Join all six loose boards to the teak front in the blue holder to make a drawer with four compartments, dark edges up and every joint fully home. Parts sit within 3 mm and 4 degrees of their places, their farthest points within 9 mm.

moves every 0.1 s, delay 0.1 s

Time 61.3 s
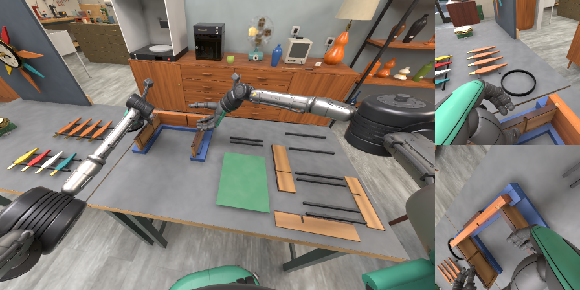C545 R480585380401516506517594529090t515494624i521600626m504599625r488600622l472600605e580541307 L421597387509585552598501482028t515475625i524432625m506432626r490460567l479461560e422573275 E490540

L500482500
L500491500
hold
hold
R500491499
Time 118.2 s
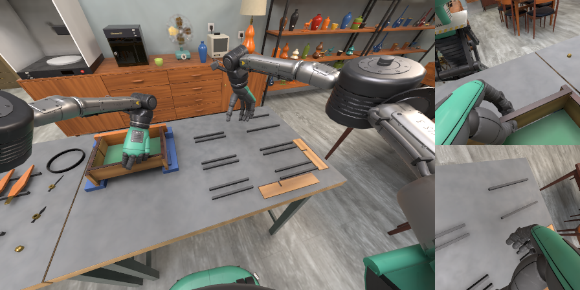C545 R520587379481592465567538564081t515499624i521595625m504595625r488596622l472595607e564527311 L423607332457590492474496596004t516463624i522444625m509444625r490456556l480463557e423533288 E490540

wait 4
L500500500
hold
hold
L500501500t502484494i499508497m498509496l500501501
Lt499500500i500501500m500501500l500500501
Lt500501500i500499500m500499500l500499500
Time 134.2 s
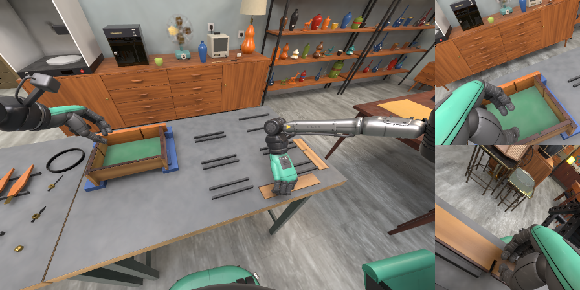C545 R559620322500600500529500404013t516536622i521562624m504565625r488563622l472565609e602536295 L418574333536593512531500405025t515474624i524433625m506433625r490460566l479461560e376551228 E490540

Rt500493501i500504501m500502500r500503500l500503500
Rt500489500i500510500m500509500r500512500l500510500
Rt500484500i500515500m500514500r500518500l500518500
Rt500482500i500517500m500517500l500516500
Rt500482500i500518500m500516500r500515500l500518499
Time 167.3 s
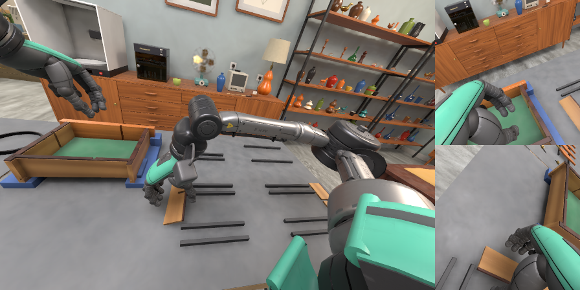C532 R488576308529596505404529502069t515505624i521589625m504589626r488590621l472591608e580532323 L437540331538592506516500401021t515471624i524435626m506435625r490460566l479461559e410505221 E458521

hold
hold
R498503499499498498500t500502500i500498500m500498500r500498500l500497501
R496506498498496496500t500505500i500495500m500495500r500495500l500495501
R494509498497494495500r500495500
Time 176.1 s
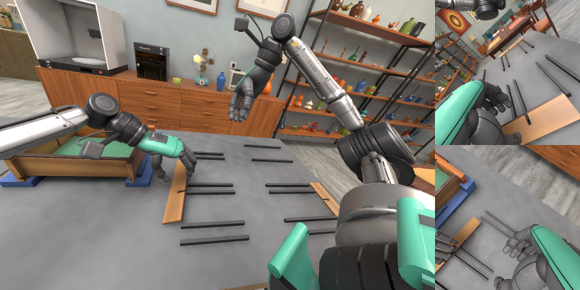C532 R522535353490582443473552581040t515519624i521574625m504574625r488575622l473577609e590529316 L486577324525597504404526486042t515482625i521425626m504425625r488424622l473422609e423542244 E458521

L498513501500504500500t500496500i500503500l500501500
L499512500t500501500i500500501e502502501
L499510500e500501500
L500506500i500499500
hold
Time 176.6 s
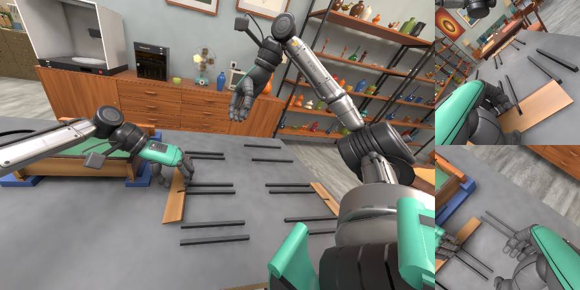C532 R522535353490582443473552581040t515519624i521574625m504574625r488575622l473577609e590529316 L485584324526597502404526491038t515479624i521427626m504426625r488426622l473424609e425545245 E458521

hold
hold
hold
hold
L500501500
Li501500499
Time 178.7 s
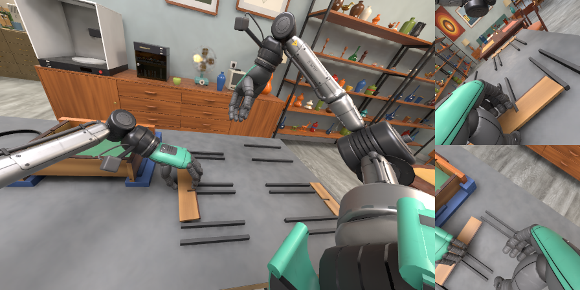C532 R522535353490582443473552581040t515519624i521574625m504574625r488575622l473577609e590529316 L492585325526597502404526491038t515480624i521427626m504426625r488426622l473424609e428545247 E458521

L503500500
hold
hold
hold
L500489501500499501500t500505500i500494499m500495500r500495500l500494500
L500480503500498502500t500511501i500489500m500489500r500489500l500490500
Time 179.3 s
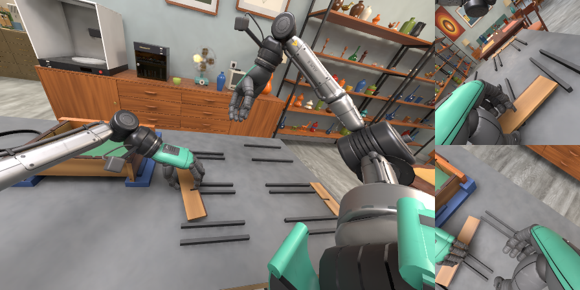C532 R522535353490582443473552581040t515519624i521574625m504574625r488575622l473577609e590529316 L493584325526597502404526491038t515480624i521427626m504426625r488426622l473424609e429544247 E458521

L499481508499494505500t500515500i500485500m500485500r500486500l500486499
L498487513498490508500t500511500r500489500
L498489516498489510500
L499490516498489510500e515477507
L499491515498489509500l500499500
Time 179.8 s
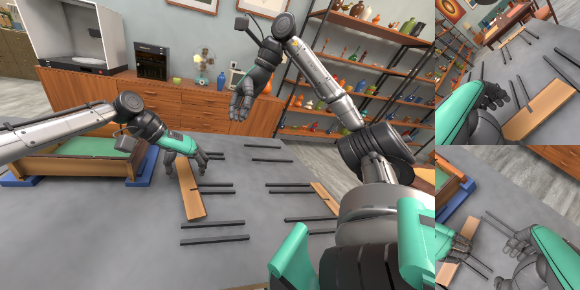C532 R522535353490582443473552581040t515519624i521574625m504574625r488575622l473577609e590529316 L492577330514599503403515478068t515495624i522411626m504411625r488411622l472410609e432537250 E458521

L498492513498490508500
L498495510499493507500
L499495507499495505500
L500497503
hold
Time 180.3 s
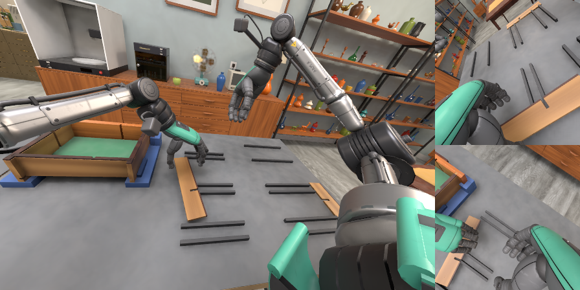C532 R522536353490582443473553581040t515519624i521574625m504574625r488575622l473577609e590529316 L490574337500600500407500463069t515495624i522411626m504411625r488411622l472409608e440529252 E458521

L500500500
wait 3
Rt500497501i501505501m500502501r500499499
Rt500488502i501515502m500510502r500486494l501494499
Rt500477501i502522501m501521502r501470476l503477490
Rt501475499i502526498m502527500r502468457l506462470
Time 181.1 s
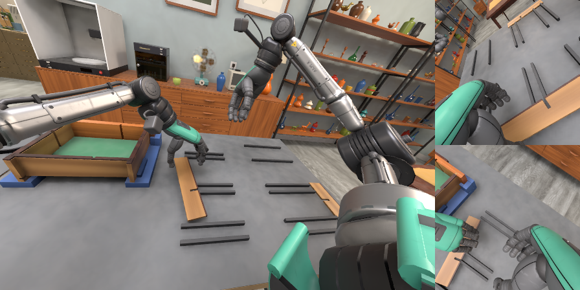C532 R522536353490582443473552581055t514512626i522584627m504580627r488567618l473573609e590529316 L490574337500600500407500463069t515495624i522411626m504411625r488411622l472409608e440529253 E458521

Rt501480497m502522498r500481454l505470456
Rr500494471l502486461
Rr501500487l501498482
Rr501500495l500501493
Rr501500498 L500501500t500497500i499502500m500503500r500502500l500503501
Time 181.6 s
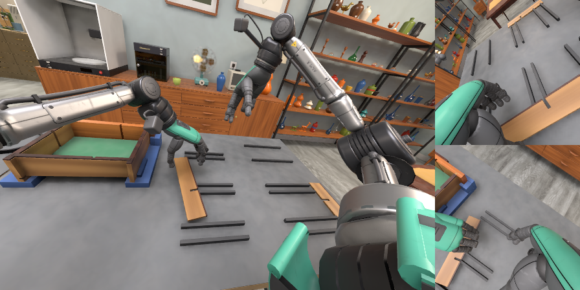C532 R522536353490582443473552581096t515488623i523605624m506606625r489540568l479538562e590529316 L490574337500600500407500463069t515495624i522411626m504411625r488411622l472409608e440529252 E458521

Rr501500498 L500510500t500496500i499501500m500501500r500504500l500504501
L501519500t501485500i499506500m500504500
L501523500t500498500i500503500
L500522499500500501500t500492500i500504500m500504500
L500518499t499505500i501500500m500501500
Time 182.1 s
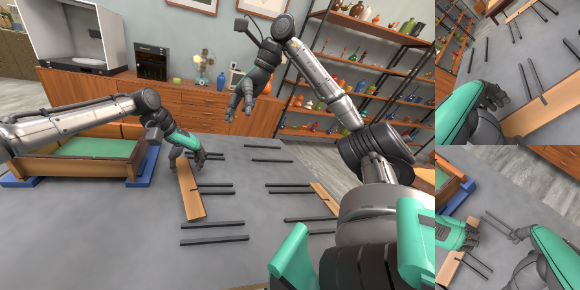C532 R522536353490582443473552581096t515488623i523605624m506606625r490540566l478539560e590529316 L491582337500600500407500463057t515487625i521416626m504415625r488414622l472413609e439534253 E458521

L500513500
L500507500i500499500
Lt500503500
hold
hold
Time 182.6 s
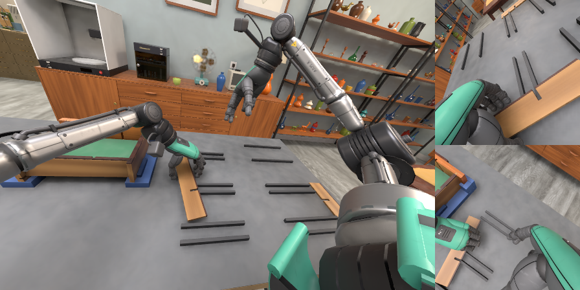C532 R522536353490582443473552581096t515488623i523605624m506606625r490540566l478539560e590529316 L490587337499600500407499463061t515491625i521415626m504415625r488414622l472413609e439536253 E458521

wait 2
Lt500496500i500504500m500505500r500505500l500504500
hold
Lt500496500i500504500m500505500r500505500l500504500
Lt500496500i500505500m500505500r500505500l500503500
Lt500496500i500505500m500505500r500505500l500504500
Lt500496500i500505500m500505500r500505500
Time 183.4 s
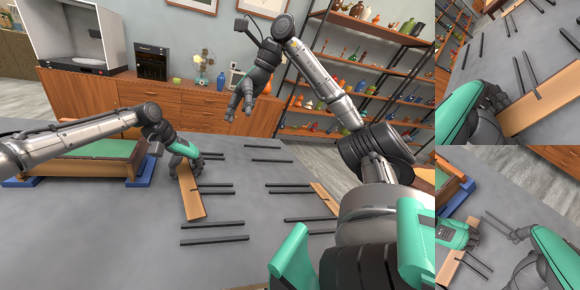C532 R522536353490582443473552581096t515488623i523605624m506606625r490540566l478539560e590529316 L490587337499600500407499463050t515486625i521421626m504422625r488421622l472418610e439536253 E458521

Lt500501500i500506500m500501500r500505500l500503500
Lt500496499i500503499m500502499r500506500l500505500
Lt501481497i500509498m500504498l500507500
Lt502467493i500513497m500508498r500504499
Lt503463490i500517496m500508498r500505499
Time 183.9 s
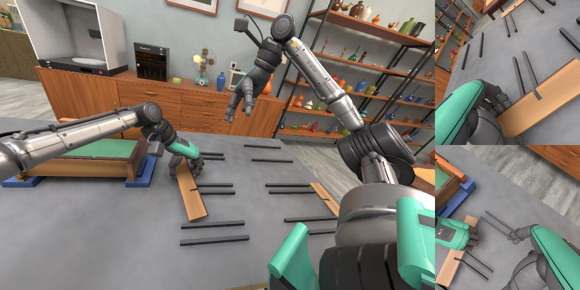C532 R522536353490582443473552581096t515488623i523605624m506606625r490540566l478539560e590529316 L490587337499600500407499463045t515486624i521425625m504425625r487426622l472426610e439536253 E458521

Lt502464490i500518496m500510498
Li499519496l500502500
hold
Lm501511497
R498500500500501500500t500507501i500494501m500497500 L500498500
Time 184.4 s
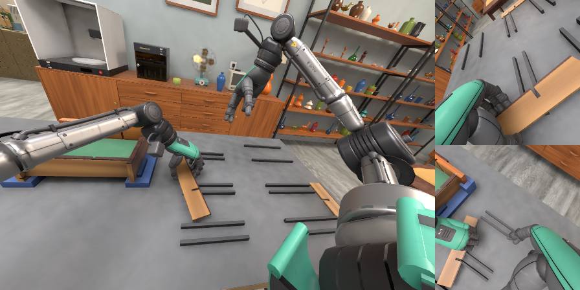C532 R522536353490582443473552581096t515488623i523605624m506606625r490540566l478539560e590529316 L490587337499600500407499463044t516483624i520424625m503425625r487426622l472429610e439536253 E458521

R491500500500502501500t500513501i500489501m500491500 L500492500e500493499
R483500501500504502500t500516501i500486501m500488500 L499484499e499489499
R474500501500507503500t499513500i500488500m500488500 L497475500501499499500t500466490i500520495e496487498
R468500501500509504500t499513500i500489500m500488500 L493467501502498498500e493486496
R463501501500510505500t500514500i500489500m500488500 L480464502505495496500e479487489
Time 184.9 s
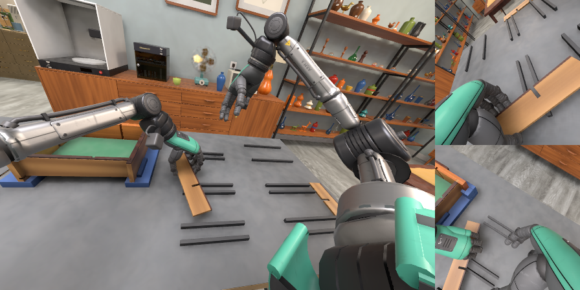C532 R513536353482581444478552583071t515505624i523589626m506593625r490540566l478539560e586528318 L490578337500600501408501462044t516484624i520424625m504425625r487426622l472429610e437530252 E458521

R460501501500510506500t500513500i500489500m500488500 L468464504509493493500e467490482
R459501500500510506500t500505500i500490500m500488500 L460468506511491491500
R459500500500511506500t500502500i500495500m500495500 L458471506512490491500
R459501501500511506500t500502500i500497500m500495500 L458476506512489491500
R460501502500511506500i500498500m500499500l501500499 L459480506512489491500t499466490r501506498
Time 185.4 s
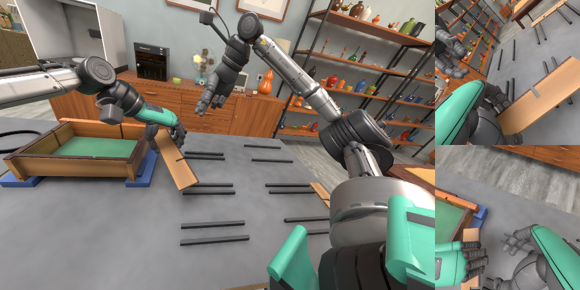C532 R490536354464578449489550586044t515517624i523575626m506577625r490540566l478539560e578526323 L472561341512597521416521450043t516484624i520425625m504425625r487426622l472429610e419529241 E458521

R460501501500511506500t501510499i500494499m500495499r500500498l501501498 L459484506512490491500
R459501501500511506500t500501500i500499500m500499500r499500500l501500500 L458486506512490491500e478510481
R459501501500511505500i500501500 L458487507511490491500r501505499e482511482
R460501501500511505500r500500501l500500501 L459487506512490491500e483514481
R460502500500511506500e478494505 L459488506512489491500
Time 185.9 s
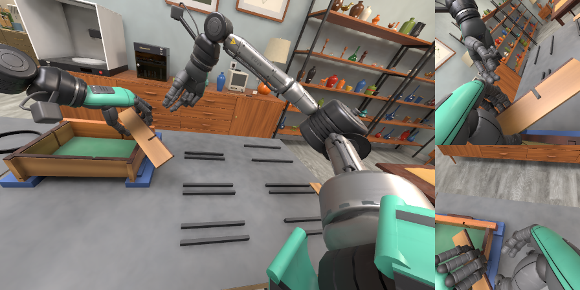C532 R467537355447574458501550586038t515521624i523573625m506574625r490540566l479539560e565523327 L450553346521587544432546442044t515484624i520425625m504425625r488426622l472429610e408535230 E458521

R459501500500511506500e477493503 L459487506512489491500
R459500501500511506500 L459489506512490491500
R460501501500511506500 L459492506512490491500
R461501501500510506500 L460496507512490491500
R463501500500510505500 L461500507511490491500
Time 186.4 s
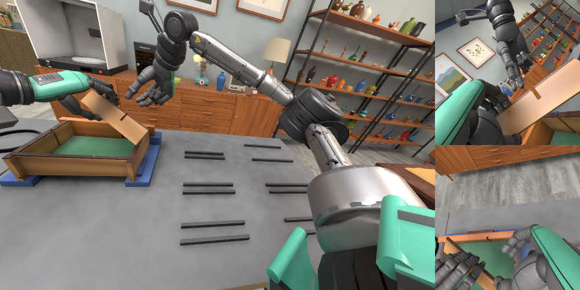C532 R445537356432567470513552585040t515520624i523574625m506575625r490540566l479539560e551520328 L428546350524570567453569444044t515484624i520425625m504425625r488426622l472429610e404546224 E458521

R468501500500509505500 L465502506510490492500
R473501500500507504500 L470502505509491493500
R479500500500506503500 L477502504507494495500
R485500500500504502500 L483502503505496496500
R492500500500502502500 L491500501503497498500e502504500
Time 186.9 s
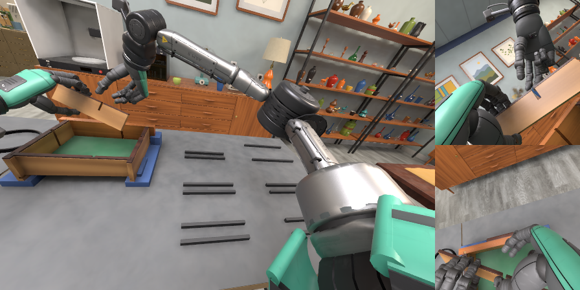C532 R430538357425562479521553582040t515520624i523574625m506575625r490540566l479539560e541519328 L412546353521556580470581450044t515484624i520425625m504425625r488426622l472429610e406555224 E458521

Le500499499
hold
hold
hold
hold
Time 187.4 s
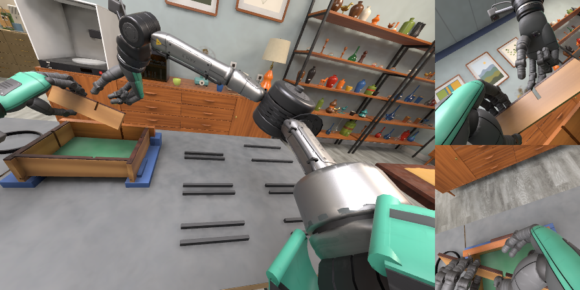C532 R428538357423561480521553582040t515520624i523574625m506575625r490540566l479539560e539520328 L410547354520554582473583452044t514484624i520425625m504425625r488426622l472429610e406557224 E458521

R490503496499498498500t500505500i500495500m500495500
R481507493499497497500
R479511492499497497500t500505500i500495500 Li501519496r500505499
R482513494t500504500i500495500m501495500
R486511495t500504500m501495500
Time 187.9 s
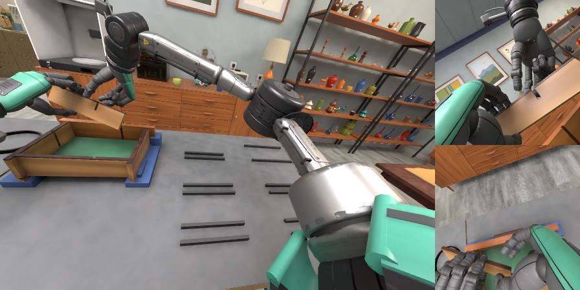C532 R421542355427564476520554582030t515525624i523569625m506570625r490540566l479539560e531520327 L410547354520554582473583452044t514484624i521425625m504425625r488425622l472429610e406557224 E458521

R490507496t500501500i500499500m500499500
R495503498t501509498i500495499m500496499r500500499l500500499
Rt501516495i499491497m499493497r500500497l500500497 Lt504465490i499517496
Rt501517495m500492497l501500497
Rt499495502i501503501m500501501r500500502l500500501
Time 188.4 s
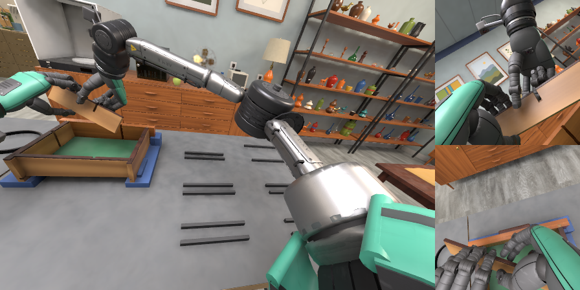C532 R417545353427564476520554582009t516537622i523560624m506562623r490540564l479539558e529521326 L410547354520554582473583452044t512484624i522426625m504425625r488425622l472429610e406557224 E458521

Rt499489503i501504502m500502502
Ri501501502m500499502 Lt506464490
R500500499
Ri500496500m500496500
Ri500495500m500496500
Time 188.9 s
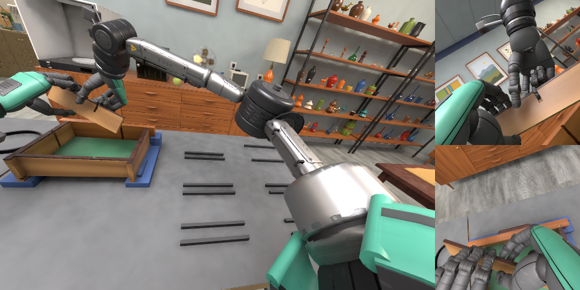C532 R417545353427564476520554582017t515528624i524560625m506560625r490540566l479539560e529521326 L410547354520554582472583452044t513485624i522426625m505425625r488425622l472429610e406557224 E458521

Ri500495500m500496500
Ri500495500m500496500
Rt500502500i500499500m500500499 Lt507464490i498517496
Rt501514497i499495498m500495498r500500499l500500499
Rt503526491i497489495m499490494r500500497l501500497
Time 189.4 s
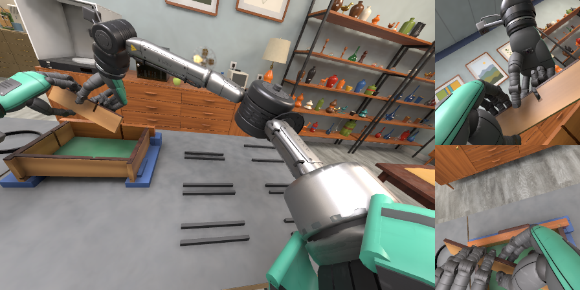C532 R417545353427564476520554582013t515528624i524556626m506556625r490540566l479539560e529521326 L410547354520554582472583452044t513485624i522426625m505425625r488425622l472429610e406557224 E458521

Rt504531487i497485493m499486493
Rt503524489r500500497
Rt503525489i497485494m499487494r500500497l501500498
Rl500500498
Rt503525488r500500497l500500498
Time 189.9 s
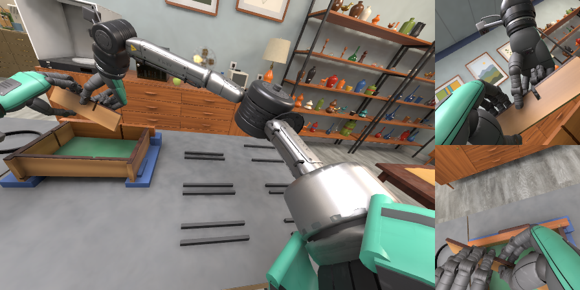C532 R417545353427564476520554582000t516538622i524553625m504553623r491540561l479539556e529521326 L410547354520554582472583452044t515485624i521426625m504426625r488426622l472429610e406557224 E458521

Rt503526488i497485493l500500498
Rr499501497l500501498
Rl502498503
Rl502498503
Rt501527487
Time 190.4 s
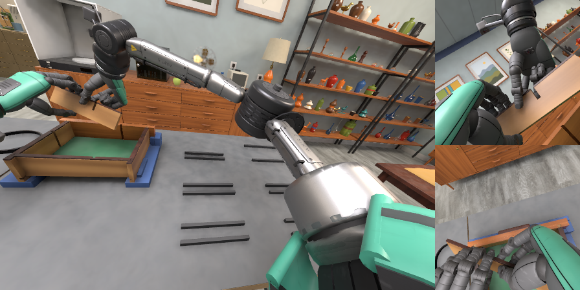C532 R417545353427564476520554582000t517537623i526552625m502551623r490540558l479539554e529521326 L409547354520554582472583452044t516485625i521426625m504426625r488426621l472429610e406557224 E458521

Rl502499503
Rl502499503
Ri493485492l502498503
hold
Rl499498504
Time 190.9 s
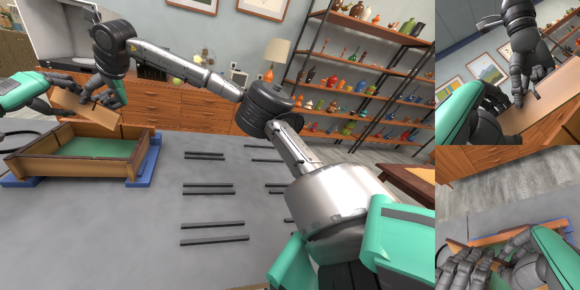C532 R417545353427564476520554582000t516537623i523553625m502552624r490541558l481536558e529521326 L410547354520554582472583452044t515485624i521426625m504426625r488426621l472429610e406557224 E458521

Rl500498503
hold
Rl501500503
hold
Rt502526488l501501502
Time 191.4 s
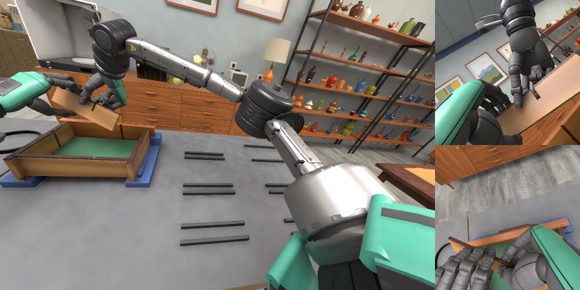C532 R417545353427564476520554582000t515537623i519553624m502552624r490541557l480534561e529521326 L410547354520554582472583452044t515485624i521426625m504426625r488426621l472429610e406557224 E458521

Lt504472494i500513498m499508498r500503499
Lt501490499i500504499m500503499r500501500
Lt500501500i500499500m500499500r500499500l500499500
Lt500501500i499499500l500498500
Rl500500499 Lt501501500i500498500m500498500r500498500l500497500
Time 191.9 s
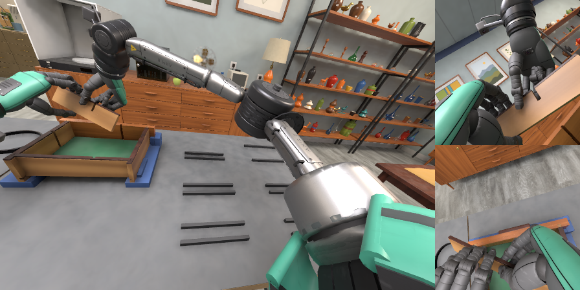C532 R417545353427564476520554582000t515537623i519553624m502551624r490541557l481534562e529521326 L410547354520554582472583452048t514488625i521425625m504425625r488426621l472429610e406557224 E458521

Lt501501500i500497500m500497500r500497500l500497500
Lt501504500i500494500m500494500r500494500l500493500
Lt500507499i500489500m500489500r500489500l500484500
Lt500509499i500489500m500489500r500488500l501486500
Ri501483492m503490494 Lt500505500
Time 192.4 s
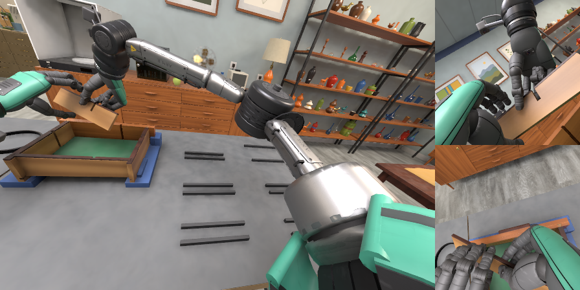C532 R417545353427564476520554582000t516538622i519554624m502551623r490541557l480534561e529521326 L410547354520554582473583452062t515493624i521417625m504416625r488417622l472415610e406557224 E458521

Lt500501500l501496499
hold
Lt500498500
hold
L500499499
L499494491
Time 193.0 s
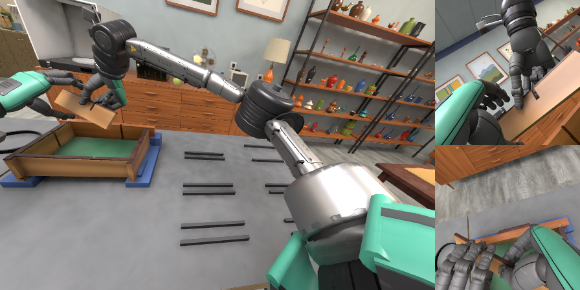C532 R417545353427564476520554582000t516538623i517553624m505551623r490541557l480534561e529521326 L410547354520554582473583452069t515496624i521411625m504411625r488411621l473410609e406557224 E458521

L495488482
L488485473
L482486468
L475491467e486498473
L470496469e490500476
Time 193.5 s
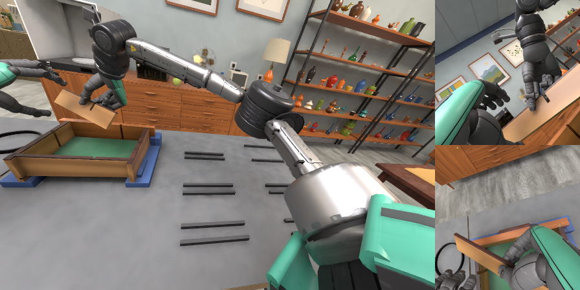C532 R417545353426563476520554582000t516538623i517553624m505551623r490541557l480534561e529521326 L402541340520554582473583452069t515495624i521411625m504411625r488411621l473410609e399555211 E458521

R501500500503498499500 L470500473e493502481
R502501499507495498500 L474500477e495502485
R503503498510492498500 L480500482e496501489
R503502497512491497500 L486499487e498500492
R504503497513490497500 L493500493e499500496
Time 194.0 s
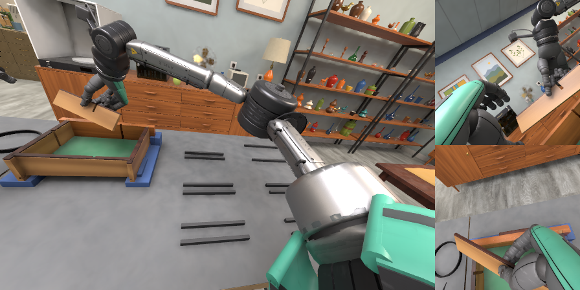C532 R418546353431569478513542590000t516538623i517553624m505551623r490541557l480534561e531521327 L389541329520554582473583452069t515495624i521411625m504411625r488411621l473410609e396556203 E458521

R503503497514490497500 Le500500499
R504504498515490497500 L500500500
R503503498515489497500
R504504497514489497500
R503504496513490497500
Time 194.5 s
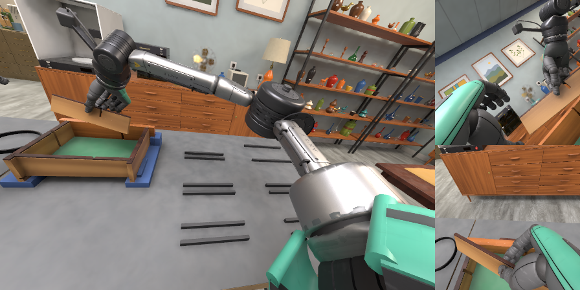C532 R420549352439578485495515599000t516538623i517553624m505551623r490541557l480534561e536521328 L389541328520554582473583452069t515495624i521411625m504411625r488411621l473410609e396556203 E458521

R503504497512491498500
R503507498510492498500
R502512498507495498500
R501515499
R500511500501500500500
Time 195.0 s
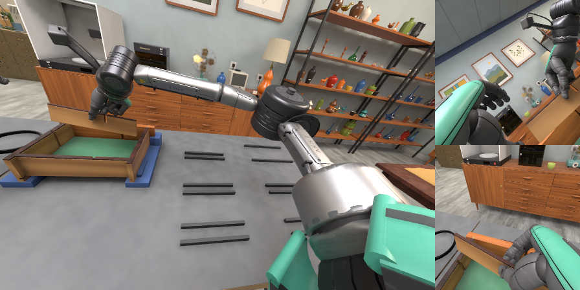C532 R421554351443582491484500599000t516538623i517553624m505551623r490541557l480534561e538522328 L389541328520554582473583452069t515495624i521411625m504411625r488411621l473410609e396556203 E458521

hold
hold
hold
hold
R500500500502497500500
R500501500504494500500
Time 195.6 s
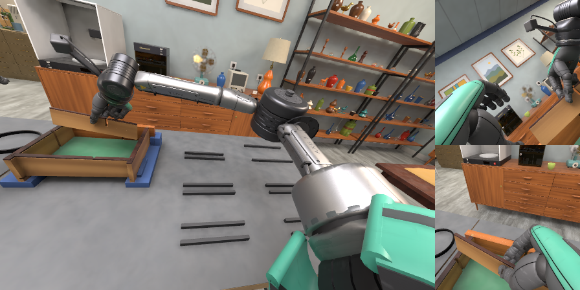C532 R421556351443582491483499598000t516538623i517553624m505551623r490541557l480534561e539523329 L389541328520554582473583452069t515495624i521411625m504411625r488411621l473410609e396556203 E458521

R501502500505493500500
R501502500506493500500
R501502500506493500500
R500502500506493500500
R500501500505493500500e504498500
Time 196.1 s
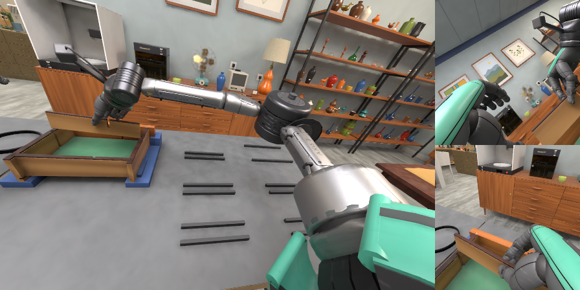C532 R421557351445583492470489595000t516538623i517553624m505551623r490541557l480534561e542524329 L389541328520554582473583452069t515495624i521411625m504411625r488411621l473410609e396556203 E458521

R500501500504494499500
hold
R500500500501499500500
hold
hold
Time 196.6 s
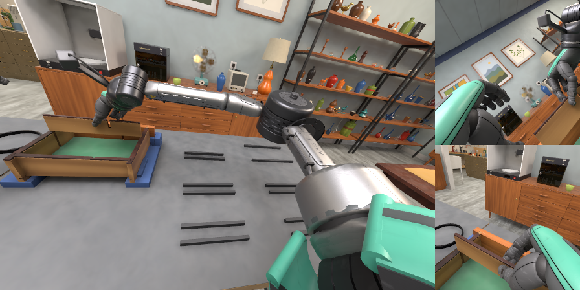C532 R421558351446584493464485592000t516538623i517553624m505551623r490541557l480534561e542524329 L389541328520554582473583452069t515495624i521411625m504411625r488411621l473410609e396556203 E458521

R501499500
hold
R501500500501501501500
R501502500
R501505499
R500505499
R500504499
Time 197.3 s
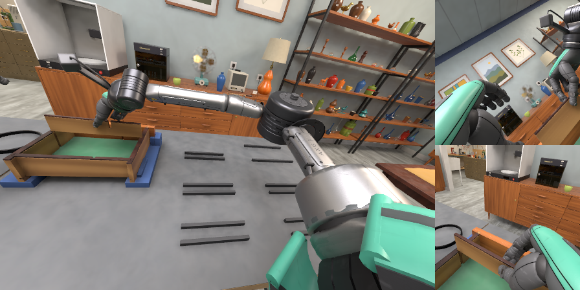C532 R422559351445583494465484592000t516538623i517553624m505551623r490541557l480534561e543525329 L389541328520554582473583452069t515495624i521411625m504411625r488411621l473410609e396556203 E458521

R500502500
hold
hold
hold
R500506499501500499500
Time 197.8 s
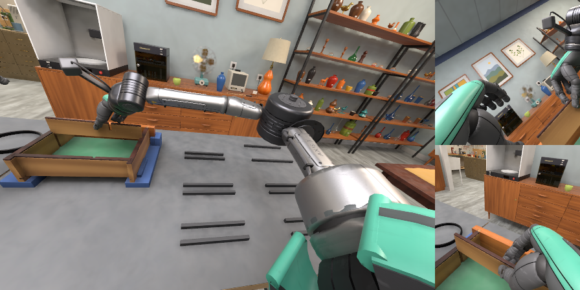C532 R422560351445583494465484592000t516538623i517553624m505551623r490541557l480534561e543525329 L389541328520554582473583452069t515495624i521411625m504411625r488411621l473410609e396556203 E458521

R500512498
R500516499
R500515500
R500515499
R500514499
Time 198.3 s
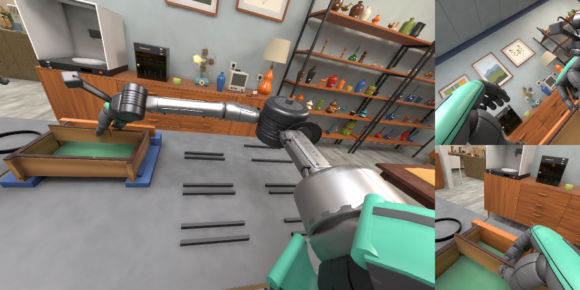C532 R421567351446584494465484592000t516538622i517553624m505551623r490541557l480534561e542528330 L389541328520554582473583452069t515495624i521411625m504411625r488411621l473410609e396556203 E458521

R500514499
R500513499
R500508500
hold
hold
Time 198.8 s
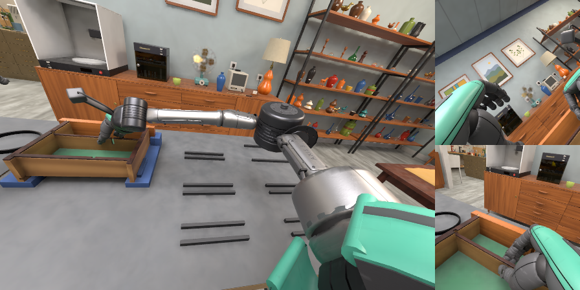C532 R421573351446584494465484592000t516538622i517553624m505551623r490541557l480534561e542530330 L389541328520554582473583452069t515495624i521411625m504411625r488411621l473410609e396556203 E458521

Rt500513495i501491496m500495497
Rt499500500i500499500m500499500
Rt500499500i500501500m500501500
Rt500498500i500501500m500502500
Rt500498500i499502500m500502500
Rt500498500i499503500m500503500
Rt499493501i501508501m500510501r500500502l500503499
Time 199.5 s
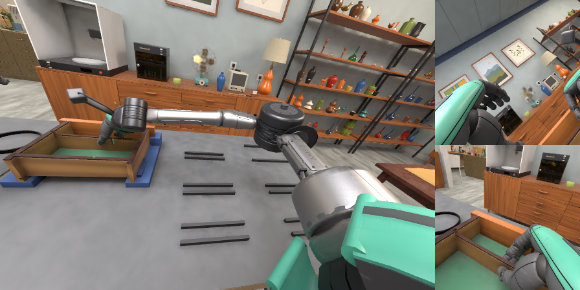C532 R421573351446584494465484592005t516535623i516556625m504553624r490541557l480534561e542530330 L389541328520554582473583452069t515495624i521411625m504411625r488411621l473410609e396556203 E458521

Ri504508501m501510501r500499506
Rt499496501i506506500m501508501r500500505l500503501
Ri505503500m501504501r500500503l500502500
Rm501502500r500500502
Ri502501500m501501500r500500502
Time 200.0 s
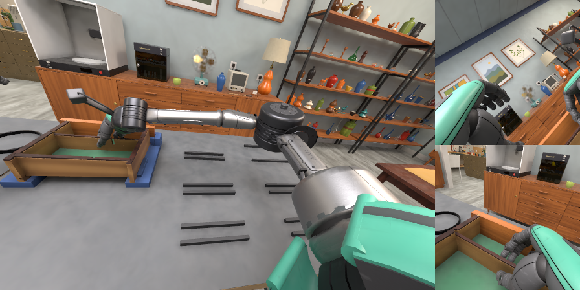C532 R421573351446584494465484592020t515529624i522564625m505564625r490541562l479538560e542530330 L389541328520554582473583452069t515495624i521411625m504411625r488411621l473410609e396556203 E458521

R501494500l500501500
R501486499r500500502l500501500
R500478499r500500502
R500474500r500500502
R500475500
